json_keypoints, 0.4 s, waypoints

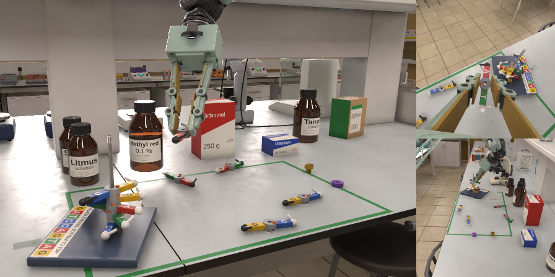R 792 -442 1125, 35 49 -80, 79 -61 -3, 29. Base. Camera 1090 321 1296, -41 -88 -24, -91 42 1
{"arm": {"points": [749.8, -500.5, 1221.3, 772.5, -426.9, 1126.1, 811.1, -456.9, 1124.6]}, "base": [0.0, 0.0, 0.000]}

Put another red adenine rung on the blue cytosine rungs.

{"arm": {"points": [919.0, -481.7, 1262.4, 942.9, -410.9, 1168.0, 960.7, -420.0, 1167.8]}, "base": [-0.1, 0.1, 0.000]}
